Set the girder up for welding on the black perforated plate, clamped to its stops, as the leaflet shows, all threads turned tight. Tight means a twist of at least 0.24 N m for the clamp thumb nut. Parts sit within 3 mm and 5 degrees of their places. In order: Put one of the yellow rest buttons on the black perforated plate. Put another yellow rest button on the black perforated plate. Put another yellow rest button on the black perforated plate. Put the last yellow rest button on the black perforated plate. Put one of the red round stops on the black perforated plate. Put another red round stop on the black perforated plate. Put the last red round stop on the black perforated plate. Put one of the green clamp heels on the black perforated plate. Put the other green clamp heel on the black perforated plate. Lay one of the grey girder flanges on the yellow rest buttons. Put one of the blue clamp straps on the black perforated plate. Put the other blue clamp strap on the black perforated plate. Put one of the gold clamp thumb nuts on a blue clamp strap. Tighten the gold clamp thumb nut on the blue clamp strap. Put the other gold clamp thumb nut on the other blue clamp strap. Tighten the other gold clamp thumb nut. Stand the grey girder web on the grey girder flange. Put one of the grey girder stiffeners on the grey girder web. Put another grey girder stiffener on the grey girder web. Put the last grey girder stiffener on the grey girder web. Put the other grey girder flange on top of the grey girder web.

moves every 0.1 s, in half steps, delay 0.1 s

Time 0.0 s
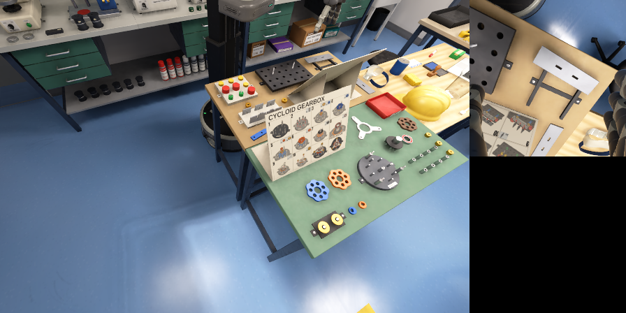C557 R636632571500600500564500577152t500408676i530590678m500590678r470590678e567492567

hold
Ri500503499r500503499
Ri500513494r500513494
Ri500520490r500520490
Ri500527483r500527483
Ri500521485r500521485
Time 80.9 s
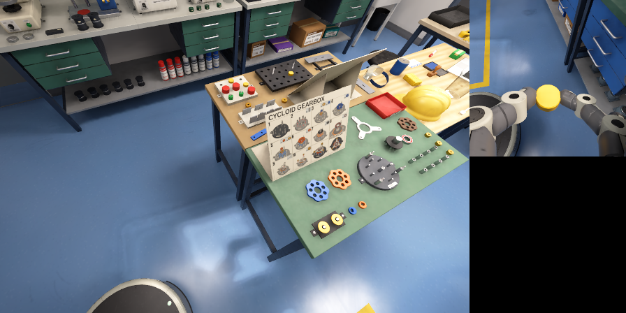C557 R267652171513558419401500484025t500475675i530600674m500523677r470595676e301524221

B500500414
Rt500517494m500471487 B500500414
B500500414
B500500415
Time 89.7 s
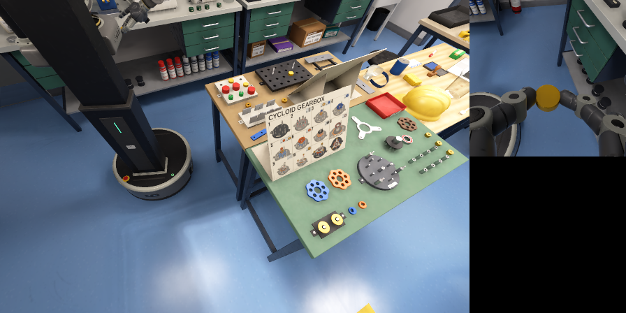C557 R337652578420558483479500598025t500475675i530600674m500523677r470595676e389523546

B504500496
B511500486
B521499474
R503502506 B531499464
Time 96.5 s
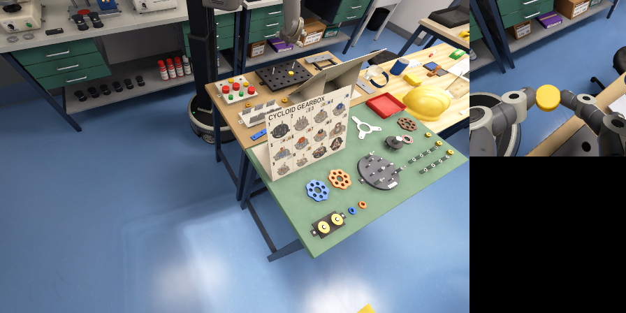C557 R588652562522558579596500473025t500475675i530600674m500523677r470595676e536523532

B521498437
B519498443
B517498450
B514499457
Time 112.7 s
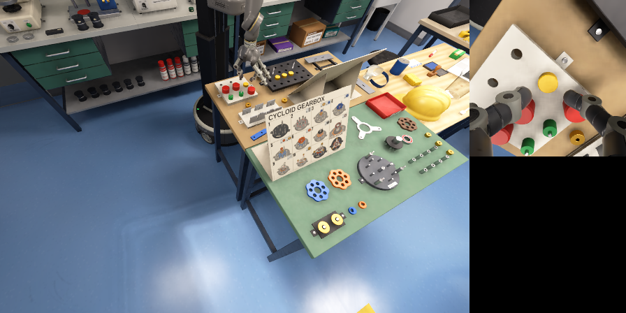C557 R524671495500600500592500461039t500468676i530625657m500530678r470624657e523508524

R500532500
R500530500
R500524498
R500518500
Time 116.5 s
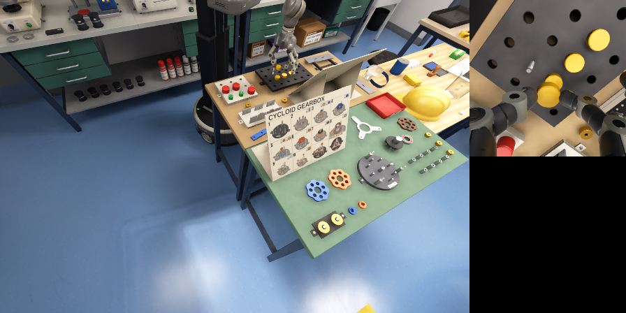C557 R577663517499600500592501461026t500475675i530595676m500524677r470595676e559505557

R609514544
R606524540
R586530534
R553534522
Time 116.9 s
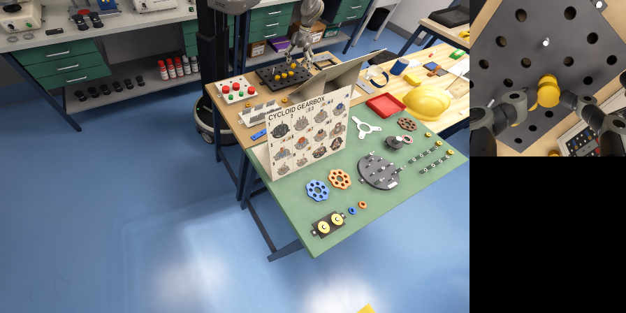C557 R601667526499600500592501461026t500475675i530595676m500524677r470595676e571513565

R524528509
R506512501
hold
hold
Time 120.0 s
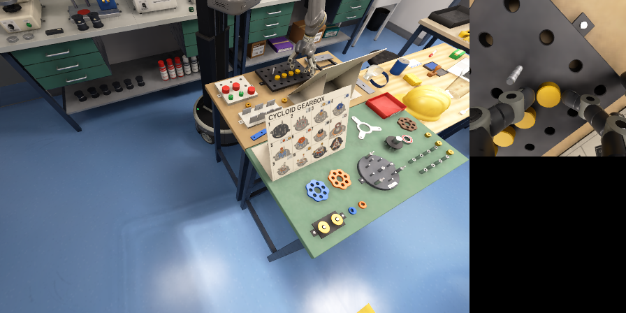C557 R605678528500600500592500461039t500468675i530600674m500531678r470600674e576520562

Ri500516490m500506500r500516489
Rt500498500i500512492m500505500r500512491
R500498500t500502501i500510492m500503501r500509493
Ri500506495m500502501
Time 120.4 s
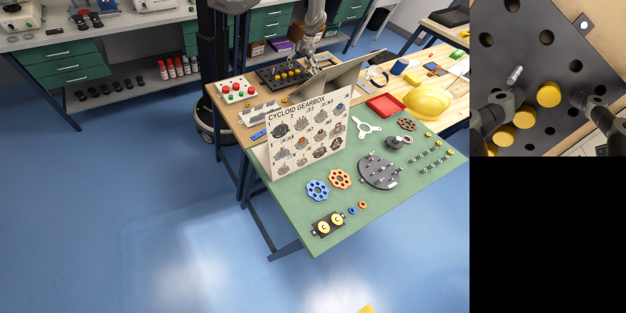C557 R605678528500600500592500461056t500459675i530619662m500538678r470621660e576520562

R500494500t500502500m500498500
R500486500i500502498m500497500r500501499
R500478500
R500470500
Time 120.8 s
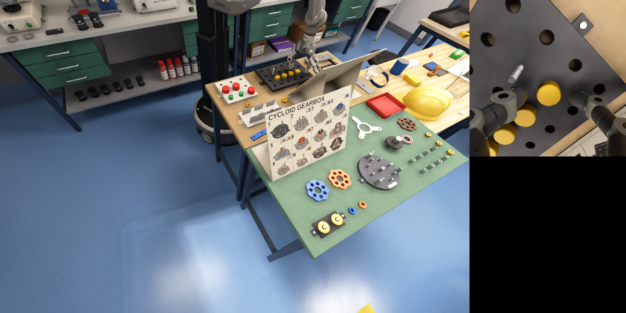C557 R605675528500600500592500461052t500462676i530624658m500537678r470624658e574518563

R485462495500504500500
R460456483500514500500
R431460469500526500500
R406472457500534500500e460466481
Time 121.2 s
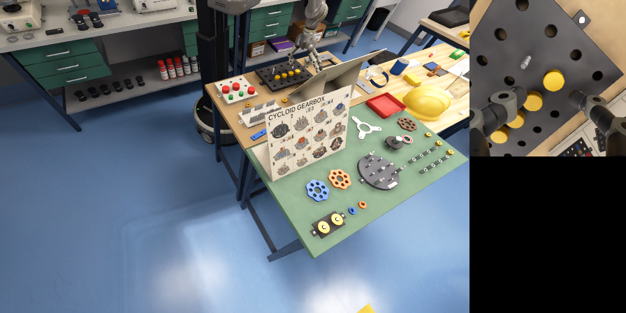C557 R599667526500600499589500454051t500462676i530624657m500536678r470624657e568510564

R391484452500540502500
R386490451502542502500
R386494449502542500500
R384498451500540500500
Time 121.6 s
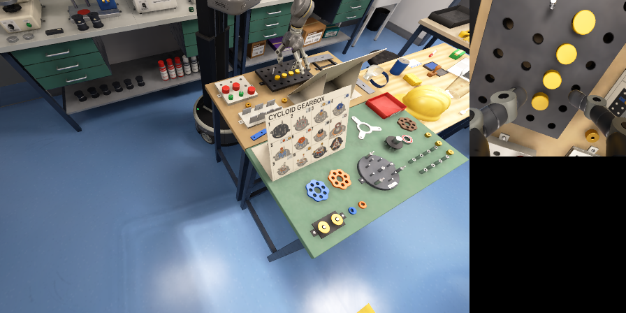C557 R576663515500600500571500430051t500462676i530624657m500536678r470624657e557505555

R386498451500540502500
R386500451500542502500
R386500451500542500500
R384500451500540500500
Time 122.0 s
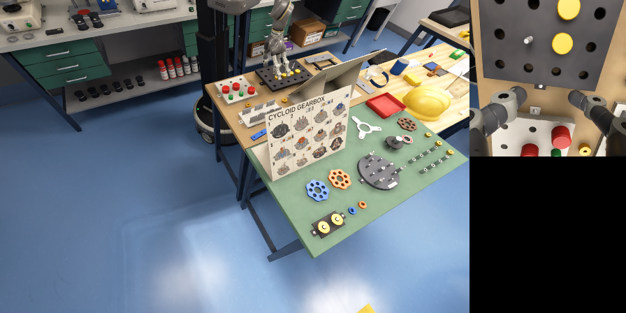C557 R551663505500600500546500411051t500462676i530624657m500536678r470624657e546503543

R386500451500540500500e457504458
R388500451498542502500e461510459
R386502451498542502500e457512458
R384504451500542500500e456516454
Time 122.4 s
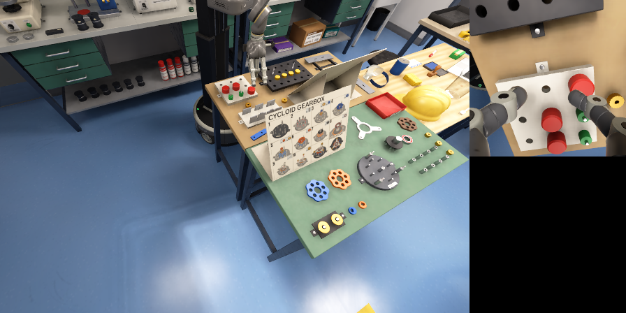C557 R526663494500600500515500401051t500462676i530624657m500536678r470624657e536505534

R386510451500540500500e456522452
R390514450500538502500e457528447
R409520461500532500500e462530452
R440526475498522500500e472528463
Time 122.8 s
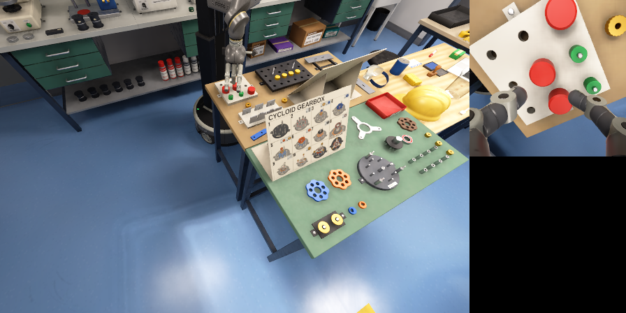C557 R504665484500600501488501401051t500462676i530624657m500536678r470624657e528509525

R469524488498512500500
R491510496
hold
hold
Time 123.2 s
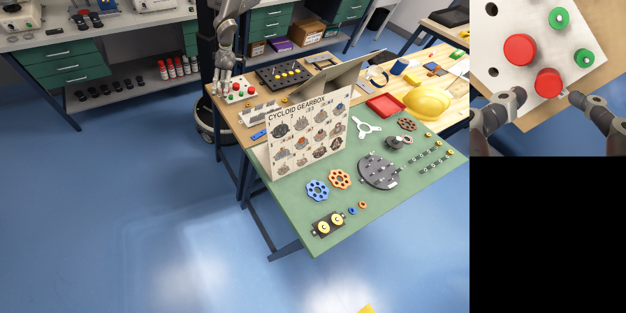C557 R495670481501600500477500403051t500462676i530624657m500536678r470624657e524514519

R500500500
R500506498500500502500
R502516498
R504524497
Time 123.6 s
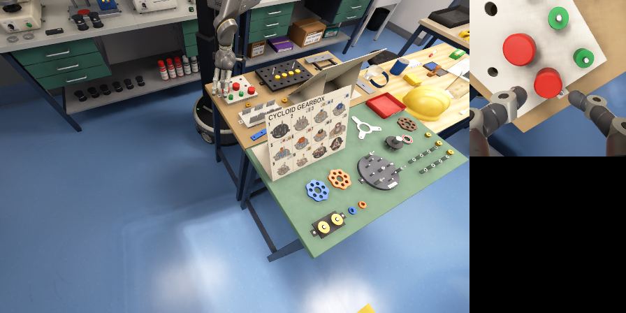C557 R495670481500600500478500403051t500462676i530624657m500536678r470624657e524515518

R500530500
R498528500
R500522500498502500500
R502516502
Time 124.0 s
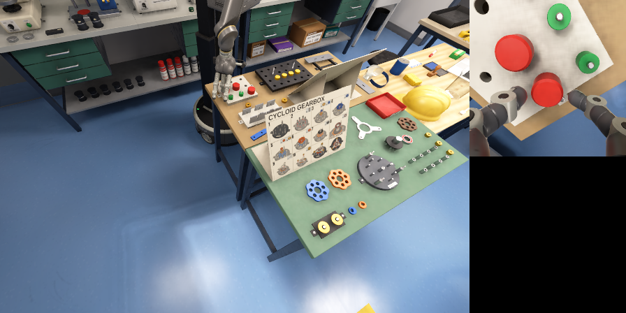C557 R495676480499600500478500403051t500462676i530624657m500536678r470624657e523518515

R500510502
R500504500
hold
R500500500
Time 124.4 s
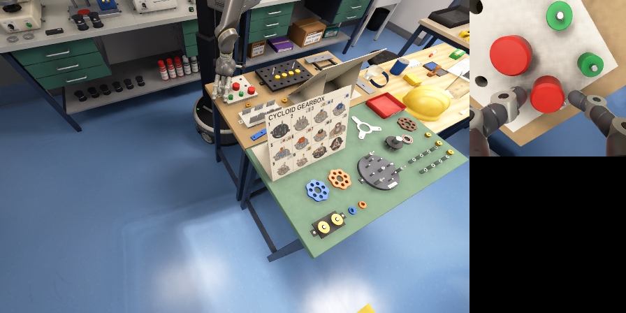C557 R495678480499600500477499403051t500462676i530624657m500536678r470624657e522520514

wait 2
Rt500505500m500495500
hold
Rm500495500
Rt500505500m500495500
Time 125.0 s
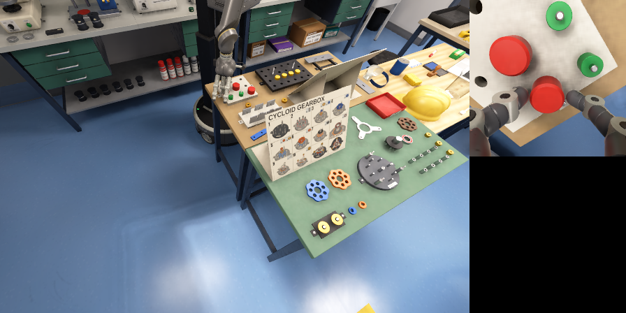C557 R495678480499600500477499403044t500465676i530624657m500532678r470624657e522520514

Rt500505500m500495500
Rt500499500m500495500
Rt500503499i500499501m500494498r500499501
Rt500508498i500494505m500487496r500494505
Rt500513496i500493506m500483494r500493506
Ri500492506r500492506
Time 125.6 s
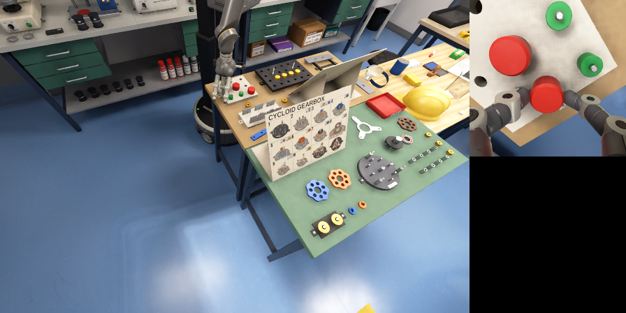C557 R495678480499600500477499403038t500467676i530621660m500528678r470621660e522520514

R500496500t500513497i500492506m500482495r500492506
R500490500t500512497i500492506r500492506
R500480500i500492505r500492505
R500468500i500492505m500482494r500492505
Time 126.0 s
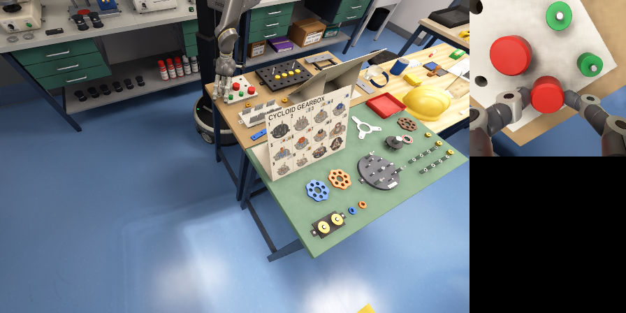C557 R495677480499600500477499403037t500468675i530612667m500529678r470612667e523519515

R513452506500498500500i500492505r500492505
R534440516i500492505r500492505
R563442528500498500500i500492504r500493504
R592456541500496500500i500493503
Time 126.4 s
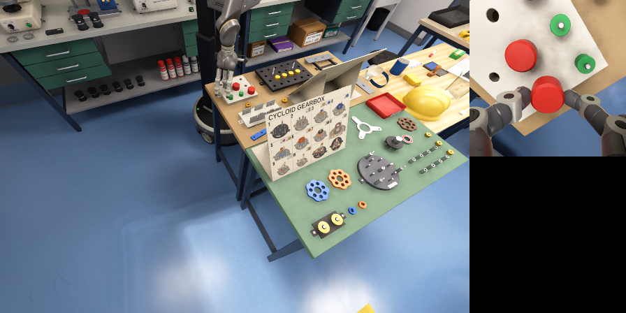C557 R500667482500600499478499403037t500468675i530602673m500529678r470602673e529510525

R609472548502496500500
R614484551502496502500i500497502r500498501
R616490551502494502500
R616494551500494500500
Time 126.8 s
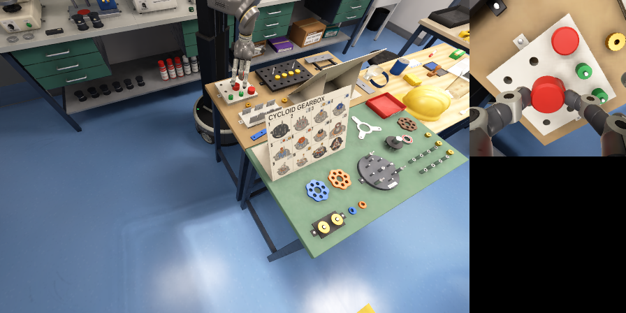C557 R520661491499600499480499402037t500468675i530596675m500529678r470599675e539505535

R614498551500494498500e561498559
R614500551e561504561
R616500551502496500500
R616498551502494500500
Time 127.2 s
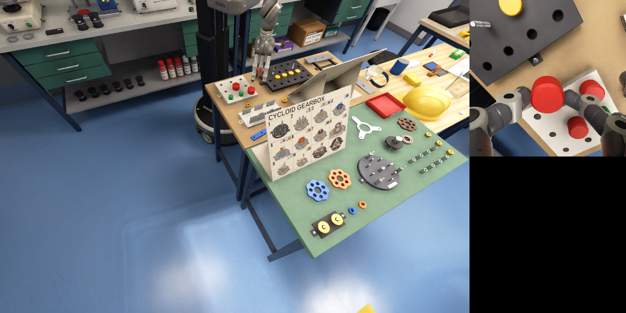C557 R549661504499600499484499401037t500468675i530595677m500529678r470598675e556505553

R614498551500494500500
R612498551500494498500
R614498551
R614500549502496500500
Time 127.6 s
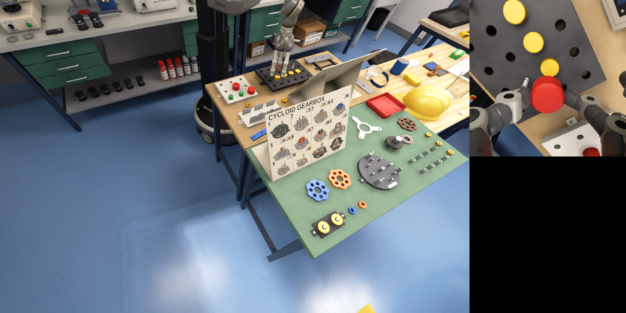C557 R574661515499600500488499401037t500468675i530595677m500529678r470598675e567508568

R614502549500494500500
R616506549500494498500
R612512549500494498500
R607520548
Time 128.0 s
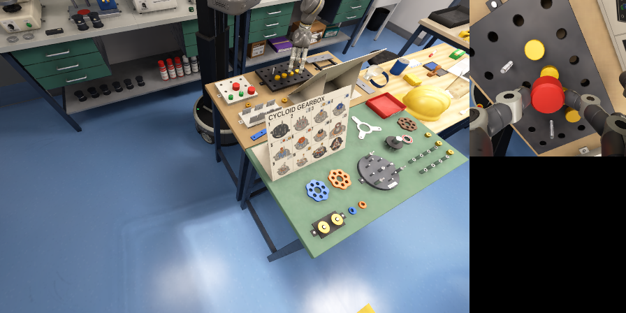C557 R600663526499600500492500400037t500468675i530595677m500529678r470598676e576515580

R589528539500496498500
R556534526
R524528509
R508512500e508514500
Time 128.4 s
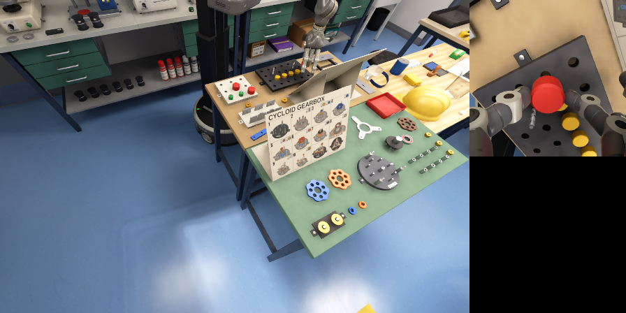C557 R616670534499600499495499400037t500468675i530595677m500529678r470598676e583523585

hold
hold
R498496500
R498498500
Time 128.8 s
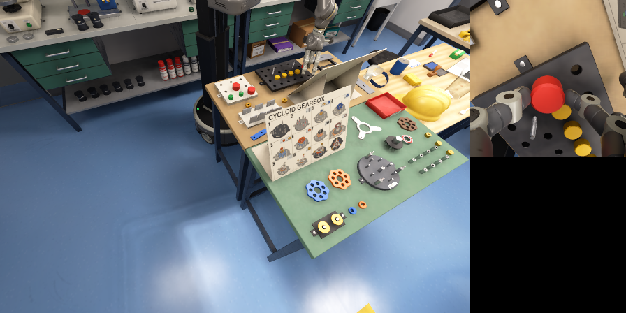C557 R617670534500600499495499400037t500468675i530595677m500529678r470598676e583524585

R498502502
R498508500
R498512500
R500514500
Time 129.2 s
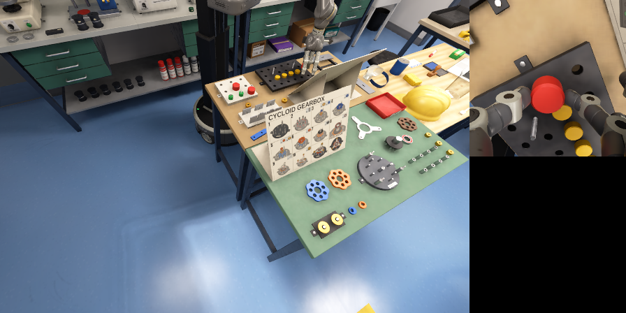C557 R617672534500600499495499400037t500468675i530595677m500529678r470598676e584525585

R500516500
R500514500
R500508500
R500504500
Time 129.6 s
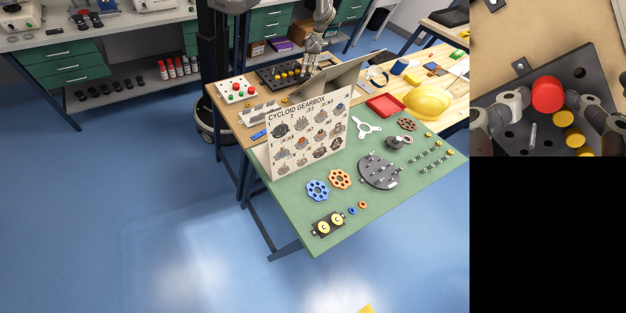C557 R617675534500600499495499400037t500468675i530595677m500529678r470598676e585527584

hold
hold
R500500500t500509498m500486496r500499500
Rt500503500m500495499
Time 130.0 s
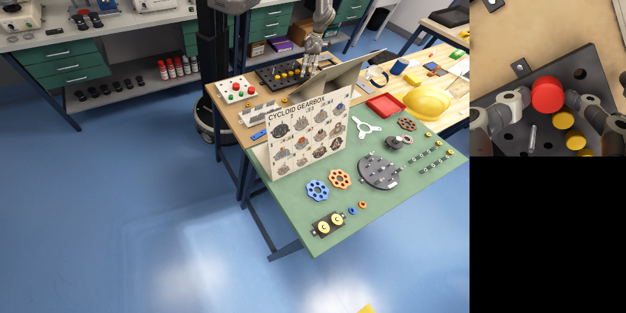C557 R617676534500600499495499400037t500468676i530595677m500528678r470597676e585527584

Rt500499500m500501500r500501500
Rt500498500m500502500r500501500
Rt500497500m500503500
Rt500496500m500504500
Rt500495500i500514492m500505500r500513492
Rt500497500i500517491r500520487
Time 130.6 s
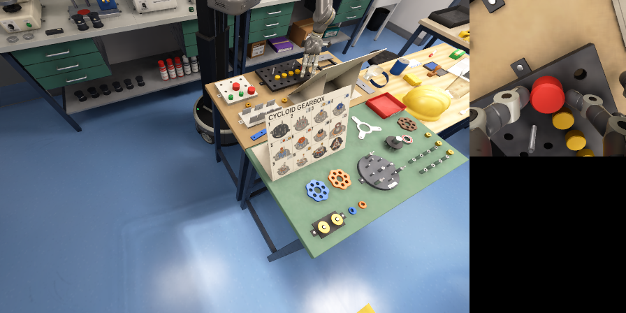C557 R617676534500600499495499400046t500464676i530595676m500533678r470598675e585527583

Ri500516490r500520487
Ri500514490r500514489
Ri500511491r500508493
R500498500i500513489r500505496
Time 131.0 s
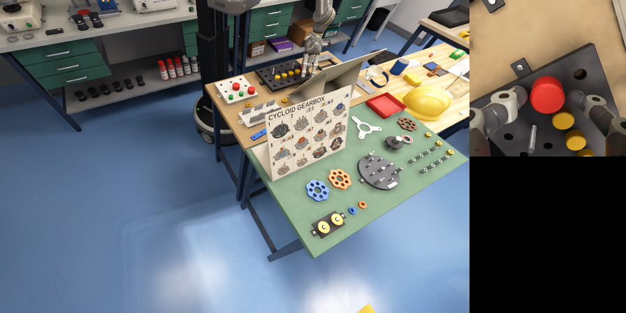C557 R617676534500600499495499400051t500462676i530612667m500536678r470619662e585527583

R500496500i500508493
R498490500i500505496r500501499
R498482500
R500472500
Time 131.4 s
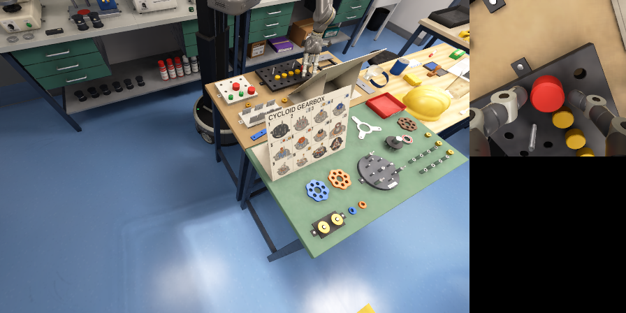C557 R617674534500600499495499400051t500462676i530623658m500536678r470624658e584525584

R495468495i500501499
R468472480500502502500
R437478461502506502500
R412486444502510500500
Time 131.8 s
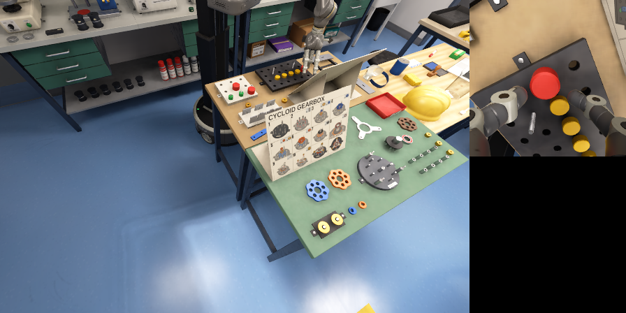C557 R612668531499600499493499400051t500462676i530625657m500536678r470624657e580520582

R397492433500514500500
R391496432500514500500
R389498432500512500500e468484433
R388498430500512500500
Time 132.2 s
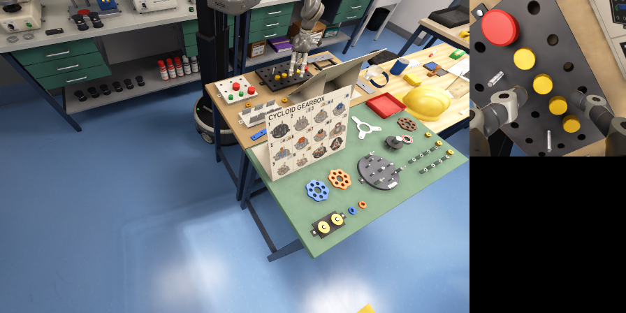C557 R592667519500600500485500401051t500462676i530625657m500536678r470624657e574515571

R388500430500514502500
R391500432500514502500
R391500432500514500500
R391500432500514500500
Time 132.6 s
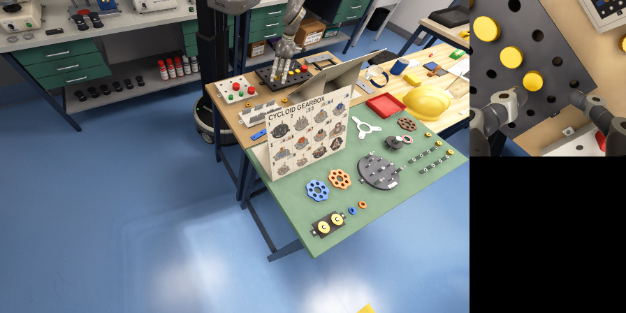C557 R568667503500600500475500403051t500462676i530625657m500536678r470624657e566513555

R391502432500512500500
R393504431498512500500
R398508437498512502500
R421512450500510502500
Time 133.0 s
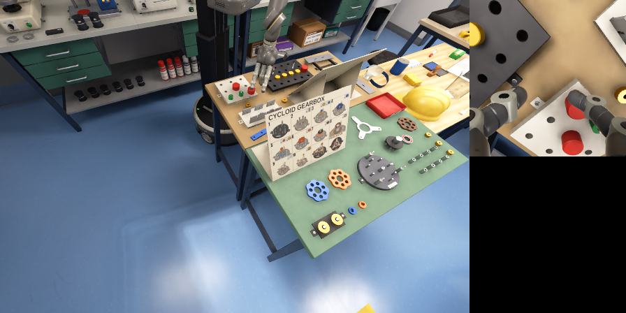C557 R541667487500600500465500406051t500462676i530625657m500536678r470624657e553515535

R449514467500506500500e483518465
R475508485498504500500
R491502496
R500500500
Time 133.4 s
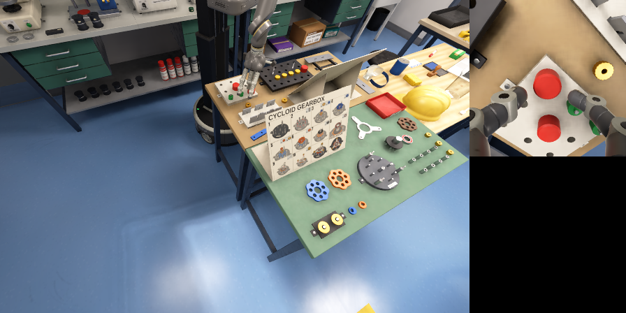C557 R531670480500600500461500408051t500462676i530625657m500536678r470624657e550517530

hold
hold
hold
R500500502
hold
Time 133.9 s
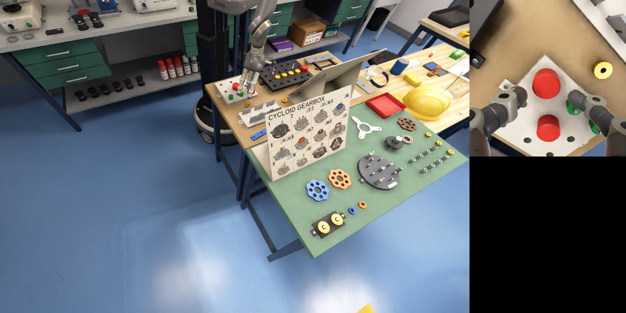C557 R531670480500600500461500408051t500462676i530625657m500536678r470624657e551517531

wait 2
R500510502
R502520502
R502528502
R500530500
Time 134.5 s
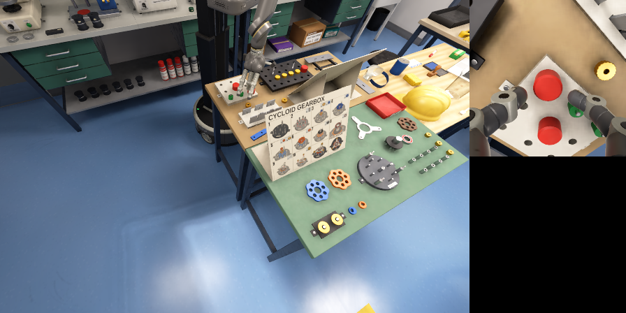C557 R532673481500600500461500408051t500462676i530625657m500536678r470624657e551520529

R500526500
R500518500
R500510500
R500508500
